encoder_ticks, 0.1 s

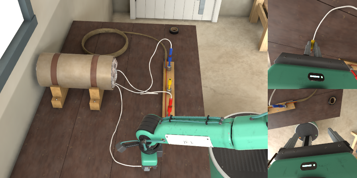R joints 102 54 -90 128 -78 94 -105, 438 -212 262, -1 0 -100, -1 -100 0, 110. L joints 95 57 -121 79 98 -62 27, 636 478 33, 4 -1 -100, 11 -99 1, 11. Torso joints 633. Base. Camera 627 1022 968, 6 -70 -72, -100 -8 -1
3208,2663,1029,3503,1161,3115,850,110,3125,2695,675,2951,3159,1342,2350,11,633,0,0,2048

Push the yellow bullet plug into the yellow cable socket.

3206,2663,1028,3504,1159,3113,850,110,3169,2738,702,3034,3117,1333,2384,0,634,0,0,2048
